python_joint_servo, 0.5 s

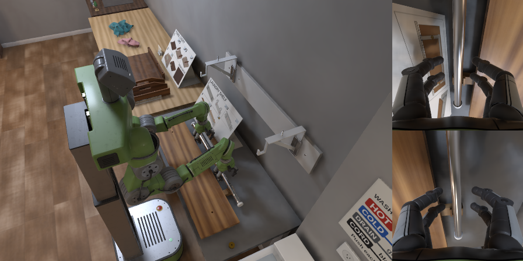R joints -8 -24 82 49 43 -125 52, 499 -146 877, 10 0 -100, 100 -1 10, 54, tips 19 -35 147, 18 35 146, -18 35 147, -18 -35 147. L joints -8 -24 81 49 43 -126 52, 497 142 879, 10 0 -100, -100 1 -10, 53, tips 19 35 146, 18 -35 146, -18 -35 147, -18 35 147. Torso joints 706. Base. Camera 18 -852 2144, 27 62 -74, 92 -39 0
right.servo_j([-0.131, -0.423, 1.426, 0.847, 0.751, -2.179, 0.904])
right.gripper.move(0.054)
right.move_thumb(0.019, -0.035, 0.147)
right.move_index(0.018, 0.035, 0.146)
right.move_middle(-0.018, 0.035, 0.147)
right.move_ring(-0.018, -0.035, 0.147)
left.servo_j([-0.142, -0.424, 1.421, 0.861, 0.759, -2.195, 0.900])
left.gripper.move(0.053)
left.move_thumb(0.019, 0.035, 0.146)
left.move_index(0.018, -0.035, 0.146)
left.move_middle(-0.018, -0.035, 0.147)
left.move_ring(-0.018, 0.035, 0.147)
torso.move(0.706)
base.move(0.000, 0.000, 0.000)

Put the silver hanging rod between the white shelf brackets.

right.servo_j([-0.132, -0.414, 1.415, 0.843, 0.745, -2.169, 0.898])
right.gripper.move(0.047)
right.move_thumb(0.019, -0.031, 0.147)
right.move_index(0.018, 0.031, 0.146)
right.move_middle(-0.018, 0.031, 0.147)
right.move_ring(-0.018, -0.031, 0.147)
left.servo_j([-0.143, -0.418, 1.409, 0.859, 0.752, -2.184, 0.893])
left.gripper.move(0.048)
left.move_thumb(0.019, 0.031, 0.146)
left.move_index(0.018, -0.031, 0.146)
left.move_middle(-0.018, -0.031, 0.147)
left.move_ring(-0.018, 0.031, 0.147)
